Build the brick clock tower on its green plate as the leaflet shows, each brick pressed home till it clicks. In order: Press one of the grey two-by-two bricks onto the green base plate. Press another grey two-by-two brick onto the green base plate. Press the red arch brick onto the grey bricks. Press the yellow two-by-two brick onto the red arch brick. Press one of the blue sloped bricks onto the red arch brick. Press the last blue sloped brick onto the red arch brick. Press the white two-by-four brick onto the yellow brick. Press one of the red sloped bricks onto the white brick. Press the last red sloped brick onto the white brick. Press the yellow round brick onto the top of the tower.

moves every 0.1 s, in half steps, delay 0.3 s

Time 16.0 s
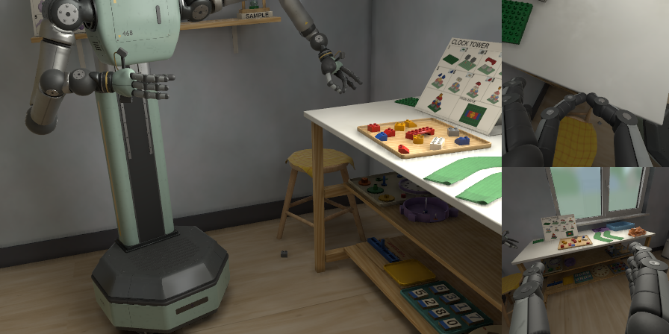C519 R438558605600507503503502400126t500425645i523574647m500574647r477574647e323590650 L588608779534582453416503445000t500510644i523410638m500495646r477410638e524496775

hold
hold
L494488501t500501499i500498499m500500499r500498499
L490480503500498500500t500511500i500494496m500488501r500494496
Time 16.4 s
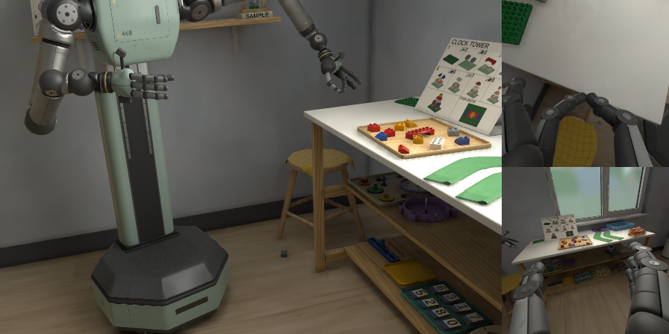C519 R437558605600507503503502400126t500425645i523574647m500574647r477574647e323590650 L587608779534582453416503445000t500510644i523410638m500495646r477410638e523496775

L473476505500492500500t500521500i500490492m500476501r500490492
L453480511500482500500t500522501i500491493m500474501r500491493
L430490517500462500500i500493495m500482500r500493495
L416500519500446500500
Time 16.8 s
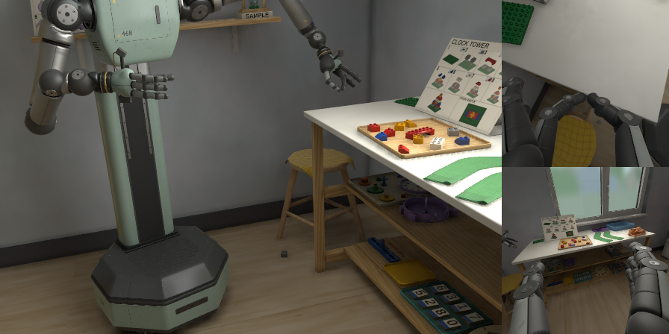C519 R437558605600507503503502400126t500425645i523574647m500574647r477574647e323590650 L586605779535582454417503444006t500514644i523406636m500490646r477406636e524494774

L414510519502442502500t500504500
L414518519502440502500t500501500
L417526519500440502500
L419530520500440502500t500499500m500501500
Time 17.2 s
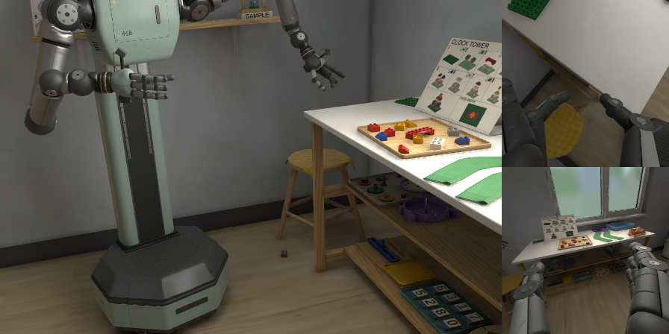C519 R437558605600507503503502400126t500425645i523574647m500574647r477574647e323590650 L571604783547582467439504421046t500532645i523397629m500469647r477397629e524485767

L418534517500438502500e495496510
L420536516500438502500
L424538516500440504500
L426542518500440504500
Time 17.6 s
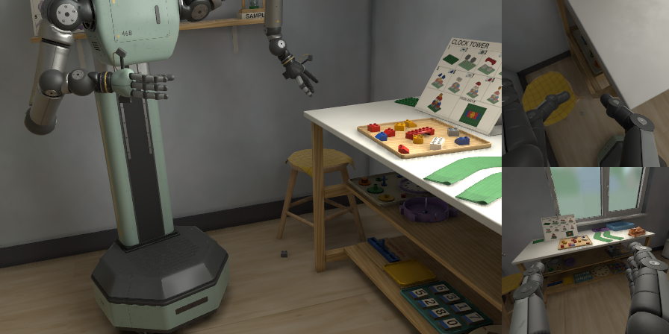C519 R437558605600507503503502400126t500425645i523574647m500574647r477574647e323590650 L553610787555583492480503402047t500533645i523398629m500469647r477398629e524481764

L428546518500440502500
L430550517500438502500
L436554515500440504500
L438558516498438504500e499552532
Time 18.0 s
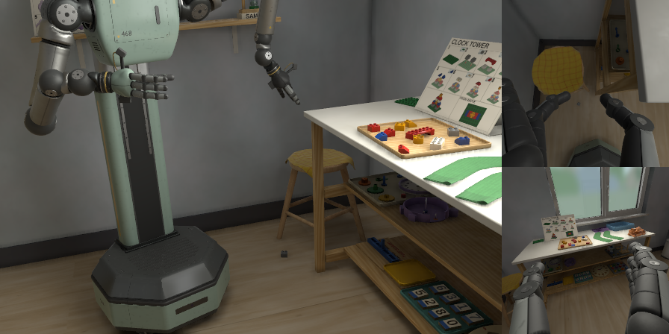C519 R437558605600507503503502400126t500425645i523574647m500574647r477574647e323590649 L537620791551584517526503403045t500532645i523398630m500469647r477398630e523483767

L446560514498438502500
L450566515500438502500
L459572512500438502500
L465574510500438502500
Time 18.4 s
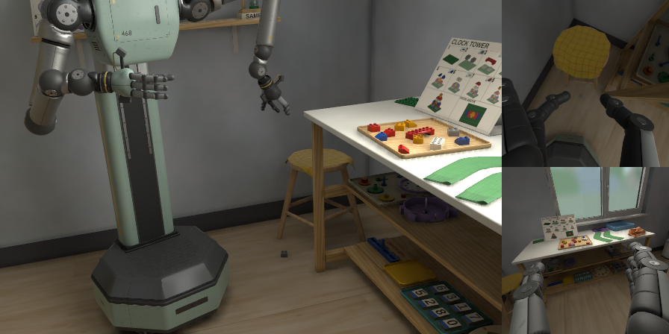C519 R437558605600507503503502400126t500425645i523574647m500574647r477574647e323590649 L523632795538585536566503425045t500532645i523398630m500469647r477398630e523492774

L477566508498442502500
L487554505498448500500
L496536502500460500500
L498520502500476500500
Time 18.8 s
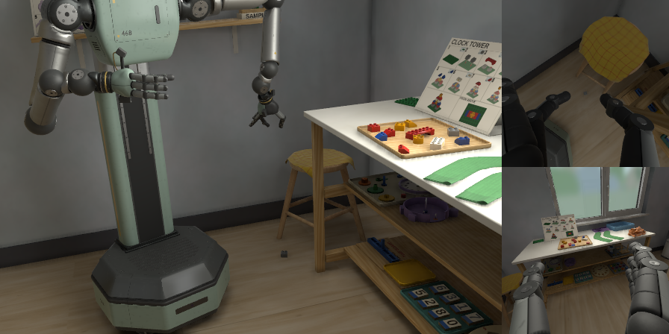C519 R437558605600507503503502400126t500425645i523574647m500574647r477574647e323590650 L514648797517586548592503462045t500532645i523398630m500469647r477398630e520510783

L498508502500488500500
hold
L498498500
hold
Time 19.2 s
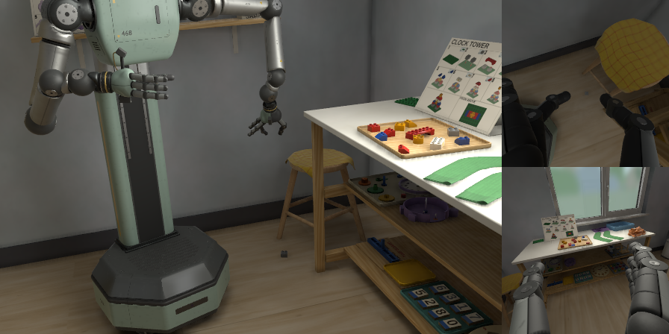C519 R437558605600507503503502400126t500425645i523574647m500574647r477574647e323590650 L513655797504586550599503487045t500532645i523398630m500469647r477398630e518520786

hold
hold
L498500502
L500500502
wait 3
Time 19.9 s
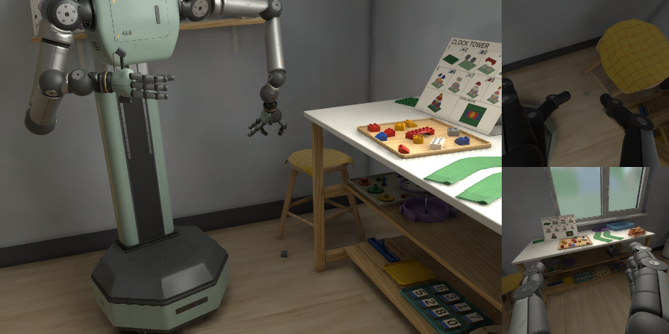C519 R437558605600507503503502400126t500425645i523574647m500574647r477574647e323590650 L513656798503586550599503487045t500532645i523398630m500469647r477398630e517521786

R496500500 L498500500
R496504500e500506500 L498504500e500504500
R498512502e500514498 L498510500e500510500
R498518502e500522498 L498518502e500518500
R498524500e500526498 L498524502e500524500
R498530500e502532500 L500530500e500530500
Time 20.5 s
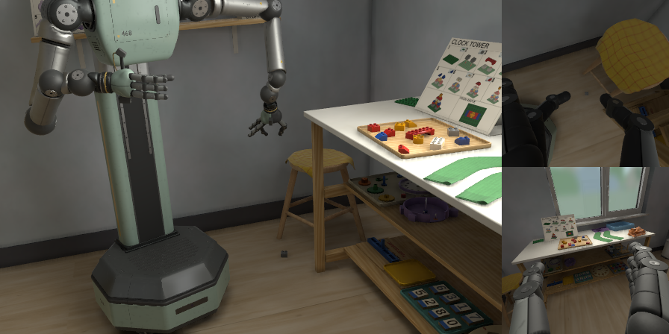C519 R437559605600507503503502400126t500425645i523574647m500574647r477574647e323590650 L513656798503586550599503487045t500532645i523398630m500469647r477398630e517521786

R498536500e502538500 L498534500e500536500
R496542500e500542502 L498540500e500542500
R496546502e498542504 L498546500e498548500
R498548502e500542504 L498550500e498550502
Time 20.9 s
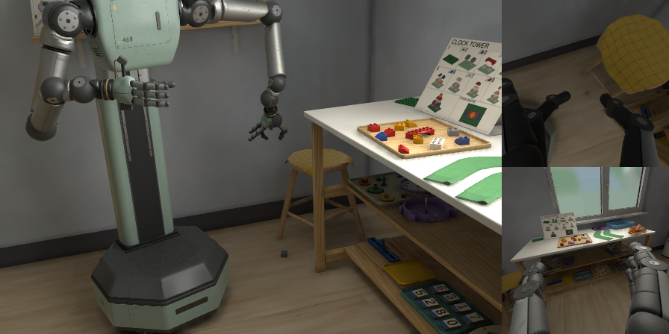C519 R437564605600507503503502400126t500425645i523574647m500574647r477574647e323596650 L513662798503586550599503487045t500532645i523398630m500469647r477398630e517527786

R498544500e500542502 L498544500e498546502
R498540500e500540500 L500538500e500540500
R496538500e500540498 L498536500e500536500
R496542500e500542500 L500540500e500542500
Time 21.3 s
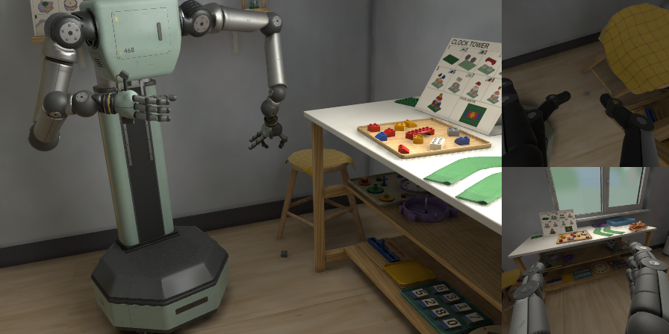C519 R437575605600507503503502400126t500425645i523574647m500574647r477574647e323605651 L513672798503586550599503488045t500532645i523398630m500469647r477398630e517537786

R498542502e500542500 L498542502e500542500
R498538502e500542498 L498538500e500538500
R498538500e500542498 L498538500e500538500
R498540500e500542500 L498540502e500542500
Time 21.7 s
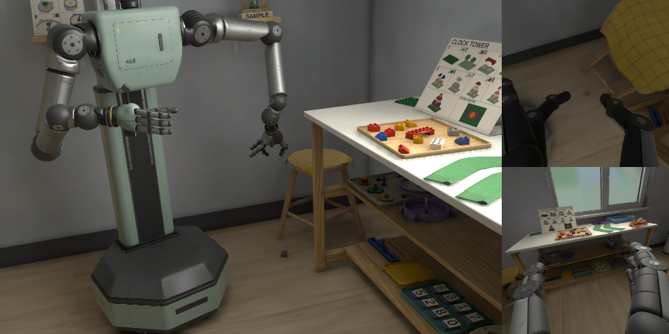C519 R437584605600507503503502400126t500425645i523574647m500574647r477574647e323614651 L513681798503586550599503487045t500532645i523398630m500469647r477398630e517547786

R498540500e500542500 L500540500e500540500
R498540502e500542500 L500540500e500542500
R498540500e500542500 L498540500e500540500
R498540500e500542500 L498538500e500540500
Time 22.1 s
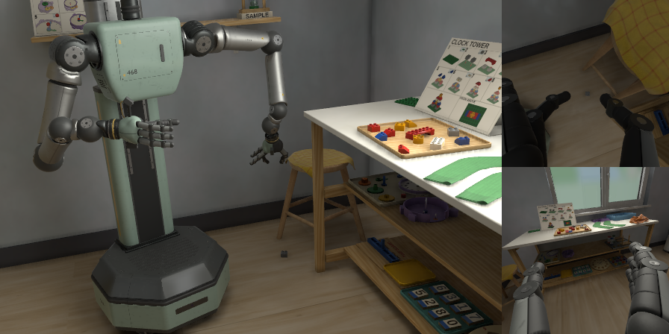C519 R437593605600507503503502400126t500425645i523574647m500574647r477574647e323624651 L513691798503586550599503487045t500532645i523398630m500469647r477398630e517556786

R498536500e500540498 L500536500e500536500
R496540502e500540500 L498540502e500542502
R496540502e500542500 L500540500e500542500
R498540500e502542498 L498540500e500540500
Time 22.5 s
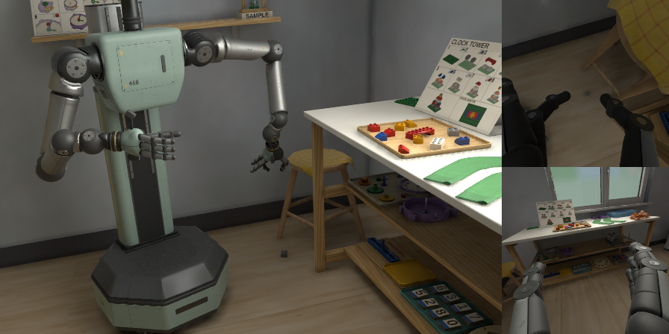C519 R437602605600507503503502400126t500425645i523574647m500574647r477574647e323633651 L513700797503586550599503487045t500532645i523398630m500469647r477398630e517565786

R498538500e502540498 L498536500e500538500
R498542500e500540500 L498540500e500542500
R498540502e500540500 L500540502e500540500
R498538502e500540498 L500538500e500538500
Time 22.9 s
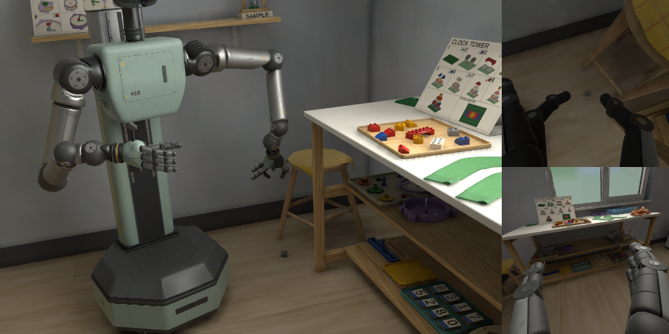C519 R437611605600507503503502400126t500425645i523574647m500574647r477574647e323642651 L513709798503586550599503487045t500532645i523398630m500469647r477398630e517574786

R498538500e500540500 L498538500e500540500
R498538500e500540500 L498538500e500540500
R498536500e500540498 L500536500e500536500
R498538500e500542498 L498538500e500538500
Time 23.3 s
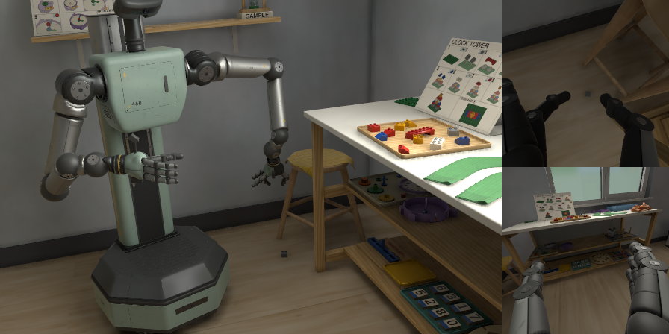C519 R437620605600507503503502400126t500425645i523574647m500574647r477574647e323651651 L513718798503586550599503487045t500532645i523398630m500469647r477398630e517583786

R498540500e500542500 L500540500e500540500
R498542502e500542500 L500540500e500542500
R498542502e500542500 L500542500e500542502
R498540500e500542500 L498540500e500540500
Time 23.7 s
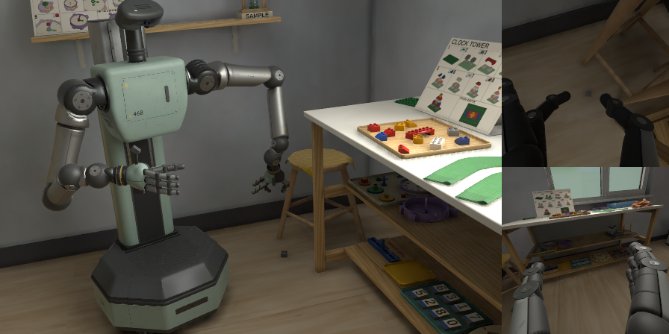C519 R437629605600507503503502400126t500425645i523574647m500574647r477574647e323660650 L513726798503586550599503487045t500532645i523398630m500469647r477398630e517592786

R498540500e500540500 L498538502e500540500
R498538500e500540500 L500538500e500538500
R498538500e500540498 L498538502e500540500
R498538500e500542498 L500538498e500540500
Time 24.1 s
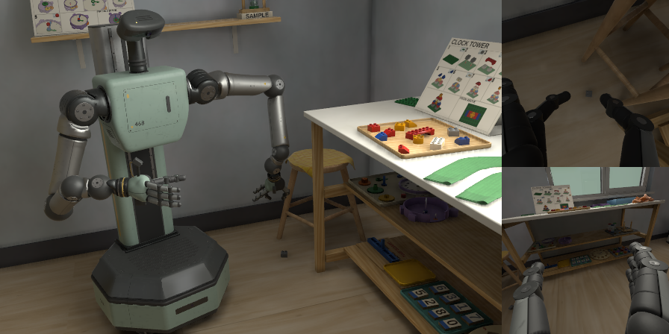C519 R437638605600507503503502400126t500425645i523574647m500574647r477574647e323669651 L513736798503586550599503487045t500532645i523398630m500469647r477398630e517601786

R498540500e500542500 L498540500e500540500
R498542502e500542500 L500540500e500542500
R498536502e502540498 L500536500e500536500
R498530500e503540494 L498530502e502530498
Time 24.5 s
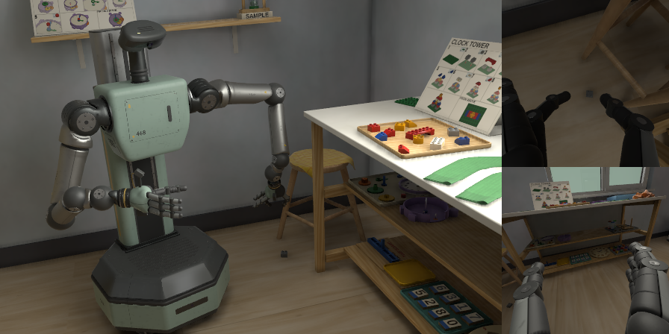C519 R437647605600507503503502400126t500425645i523574647m500574647r477574647e323678650 L513744798503586550599503487045t500532645i523398630m500469647r477398630e517610786

R498522500e503534492 L500522500e504522498
R498518500e500524496 L500516500e502518500
R498512500e500512500 L498510500e500512500
hold
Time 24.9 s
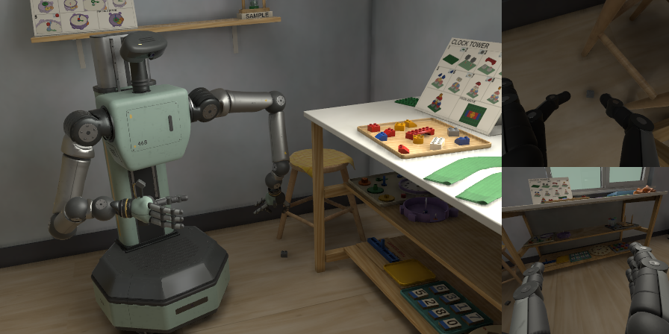C519 R437655605600507503503502400126t500425645i523574647m500574647r477574647e323687650 L513753798503586550599503487045t500532645i523398630m500469647r477398630e517618786

L500502500
R500500502
hold
hold
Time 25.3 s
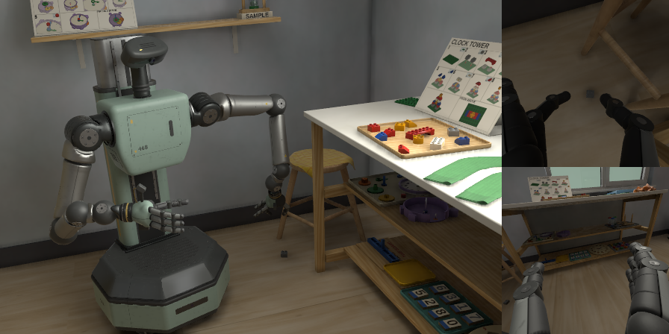C519 R437658605600507503503502400126t500425645i523574647m500574647r477574647e323690649 L513755798503586550599503487045t500532645i523398630m500469647r477398630e518620785

L500510498
L500524498
L502546500
L506568501498502500500
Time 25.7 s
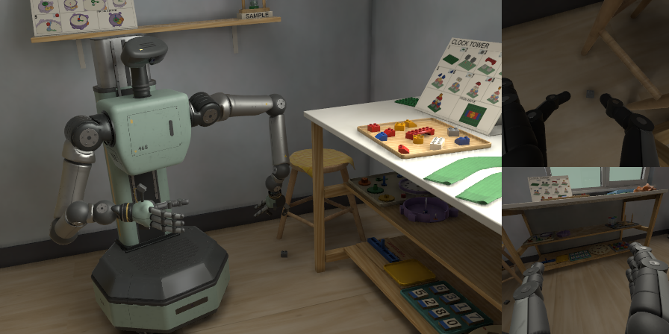C519 R437658605600507503503502400126t500425645i523574647m500574647r477574647e323690650 L513755798503586550599503487045t500532645i523398630m500469647r477398630e517621786

L512590501
L514602499
L514608499
L514604499500502498500
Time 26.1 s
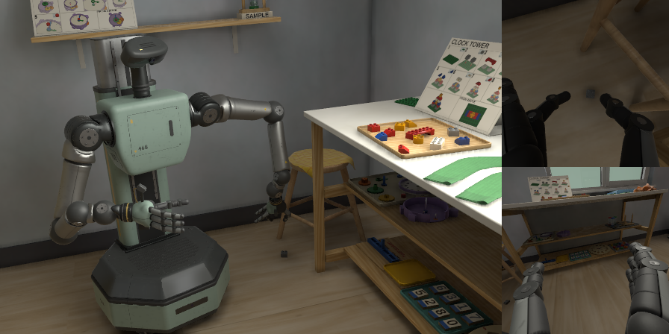C519 R437658605600507503503502400126t500425645i523574647m500574647r477574647e323690650 L514766798503587550599504487045t500532645i523398630m500469647r477398630e514630787

L510592499
L506574499
L504548500
L502528500
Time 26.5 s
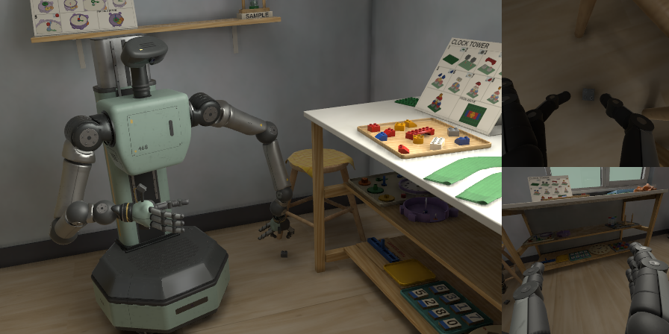C519 R437658605600507503503502400126t500425645i523574647m500574647r477574647e323690650 L517789798503587550599504487045t500532645i523398630m500469647r477398630e506653783

L500512500
hold
hold
hold
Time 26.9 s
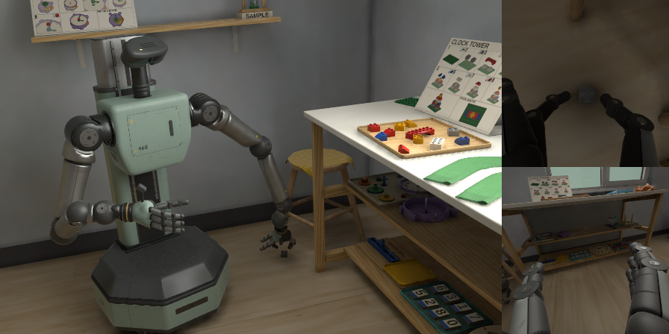C519 R437658605600507503503502400126t500425645i523574647m500574647r477574647e323690650 L517801797504587550599504486045t500532645i523398630m500469647r477398630e499665779

hold
hold
L502498500
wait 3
L504512502t500496500m500504500
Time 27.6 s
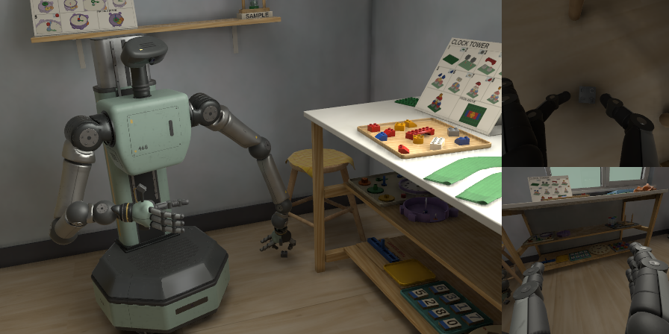C519 R437658605600507503503502400126t500425645i523574647m500574647r477574647e323690650 L517801797504587550599503486045t500532645i523398630m500469647r477398630e498665779

L506524503t500495500m500505500
L504530502t500495500m500505500
L502528502t500495500m500505500
L500520502t500495500m500505500
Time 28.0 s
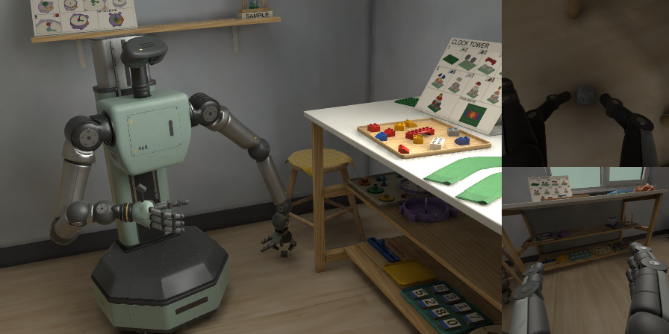C519 R437658605600507503503502400126t500425645i523574647m500574647r477574647e323690650 L518803798504587550599503486043t500531645i523398630m500471647r477398630e497667778

L500512500t500495500m500505500
Lt500495500m500505500
Lt500499500m500501500
Lt500488496i500501501m500519493r500501501
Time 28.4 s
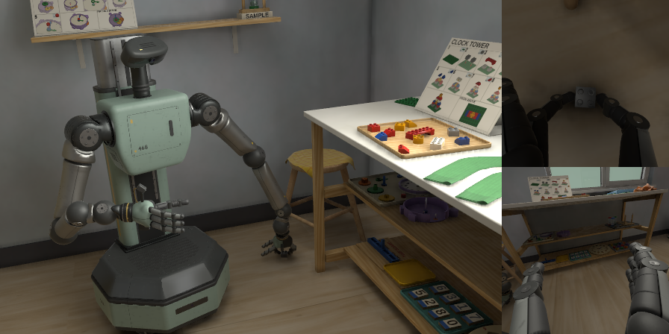C519 R437658605600507503503502400126t500425645i523574647m500574647r477574647e323690650 L518809798504587550599504486031t500525645i523398630m500477647r477398630e492674774

Lt500476489i500504503m500537481r500504503
Lt500467483i500507506m500547470r500507506e493502505
L500496500m500545471
L500488500t500468483i500506505m500546470r500506505
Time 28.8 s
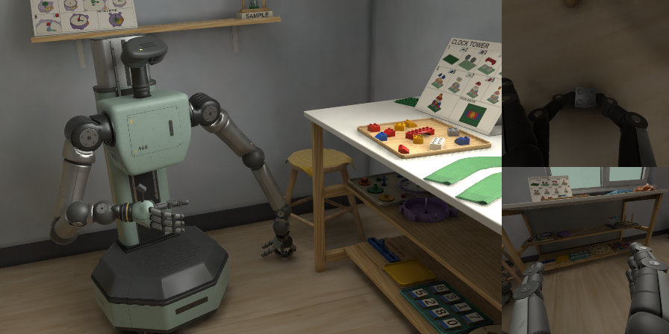C519 R437658605600507503503502400126t500425645i523574647m500574647r477574647e323690650 L518809798504587550599503486027t500523645i523398630m500479646r477398630e491674774

L500474502t500468484i500507505r500507505
L498452500i500506504r500506504e532452538
L496430500500502500500e548428543
L496408500500504500500i500505503r500505503e556408544
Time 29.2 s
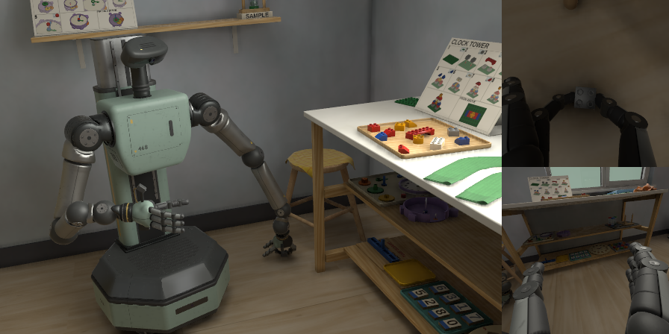C519 R437658605600507503503502400126t500425645i523574647m500574647r477574647e323690650 L518808798504587550599503486024t500521644i523405636m500479646r477405636e490674776

L492394501500504500500i500506503r500506503e558396538
L490390501500504500500
L490388501500504500500i500505503r500505503
L490388499500506500500i500505503r500505503
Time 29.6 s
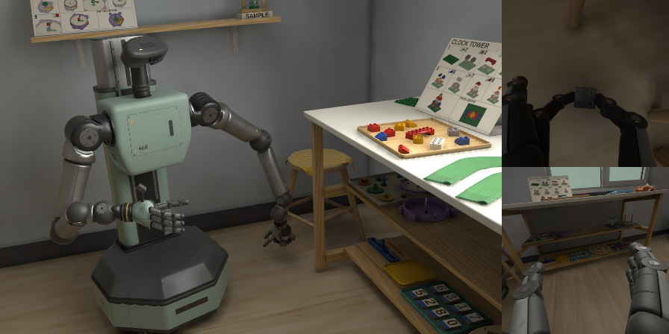C519 R437658605600507503503502400126t500425645i523574647m500574647r477574647e323690650 L518791798506587550599503484024t500521644i523412640m500479646r477412640e499659785

L492386497500506500500
L492388499500504500500
L492388499500504500500
L490388499500504500500
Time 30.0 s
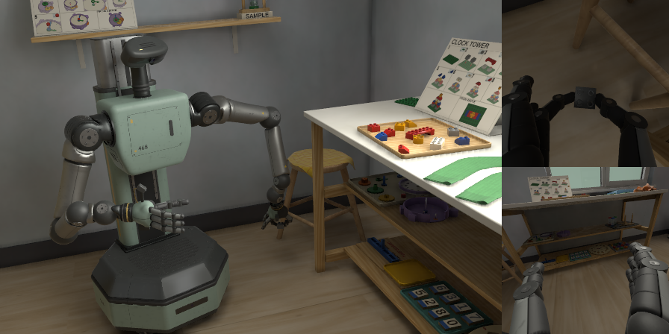C519 R437658605600507503503502400126t500425645i523574647m500574647r477574647e323690650 L516767798508587549598502480024t500521644i523418644m500479646r477418644e511635789

L492388499500504500500
L492390499500504500500
L492388499500506500500
L492386499500506500500
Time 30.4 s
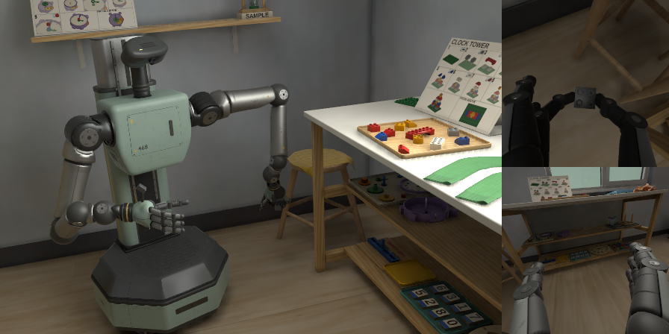C519 R437658605600507503503502400126t500425645i523574647m500574647r477574647e323690650 L515742798511587549597501476024t500521644i523420645m500479646r477420645e521609781

L494392499500504498500
L496408502500504498500e481406436
L496424502498504500500e478426441
L498450500
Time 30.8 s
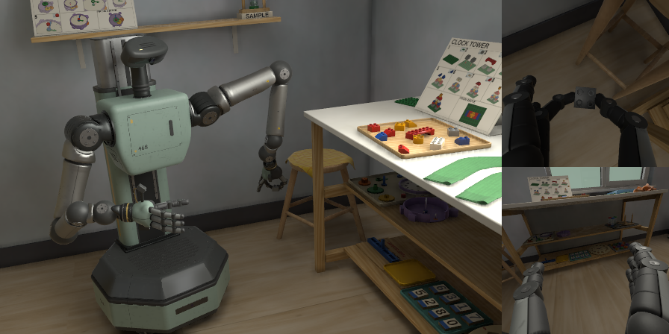C519 R437658605600507503503502400126t500425645i523574647m500574647r477574647e323690650 L514718797513587548596501472024t500521644i523420645m500479646r477420645e524583766

L500470500500502500500
L500488500
hold
L498498502
